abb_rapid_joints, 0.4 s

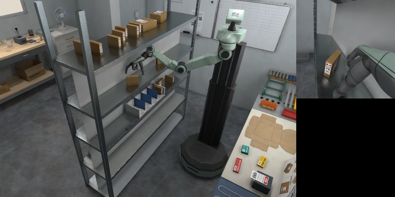R joints 67 55 68 35 -84 -12, 518 -643 464, 35 14 -92, 74 -64 19, 96, tips 20 -18 146, 27 50 77, 5 145 147, -13 45 71. Torso joints 827. Base. Camera 1878 478 1440, -66 -47 -58, -59 81 1
MoveAbsJ [67.4,55.5,68.2,34.8,-84.4,-12.4], vmax, fine, tool0;
g_MoveTo 96.0;
Set_thumb [19.6,-17.6,145.9];
Set_index [27.5,50.5,77.1];
Set_middle [5.0,144.6,146.7];
Set_ring [-13.3,45.0,70.5];
Set_torso [827.0];
Set_base [0.0,0.0,0.0];

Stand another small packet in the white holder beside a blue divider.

MoveAbsJ [66.2,58.9,59.7,37.4,-79.6,-15.9], vmax, fine, tool0;
g_MoveTo 96.2;
Set_thumb [19.6,-17.7,146.2];
Set_index [27.1,49.7,77.7];
Set_ring [-13.3,45.4,71.1];
Set_base [-0.1,0.0,0.0];
